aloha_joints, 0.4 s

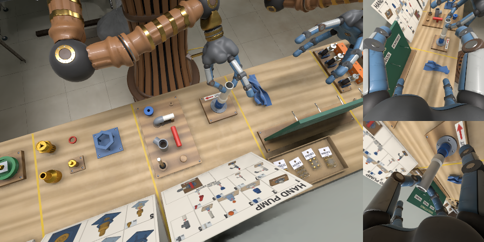R joints 4 73 -96 122 28 -94 -2, 525 245 194, 62 31 -72, -45 89 0, 24, tips 0 -21 177, 117 0 177, 0 23 178, -116 0 177. L joints 93 40 -45 108 97 -110 79, 501 540 280, 44 -68 -59, -43 -73 53, 195, tips 0 110 179, 110 0 179, 0 -110 179, -110 0 179. Torso joints 340. Camera 855 15 816, -32 6 -95, 11 99 3
[1.620, 0.704, -0.787, 1.887, 1.693, -1.913, 1.374, 1.00, 0.000, 0.110, 0.179, 0.110, 0.000, 0.179, 0.000, -0.110, 0.179, -0.110, 0.000, 0.179, 0.067, 1.274, -1.677, 2.130, 0.490, -1.640, -0.031, 0.13, 0.000, -0.021, 0.177, 0.117, 0.000, 0.177, 0.000, 0.023, 0.178, -0.116, 0.000, 0.177, 0.340]

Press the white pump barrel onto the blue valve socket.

[1.620, 0.704, -0.787, 1.887, 1.693, -1.913, 1.374, 1.00, 0.000, 0.110, 0.179, 0.110, 0.000, 0.179, 0.000, -0.110, 0.179, -0.110, 0.000, 0.179, 0.073, 1.269, -1.678, 2.127, 0.489, -1.629, -0.033, 0.05, 0.000, 0.006, 0.160, 0.117, 0.000, 0.176, 0.001, -0.018, 0.148, -0.116, 0.000, 0.177, 0.340]
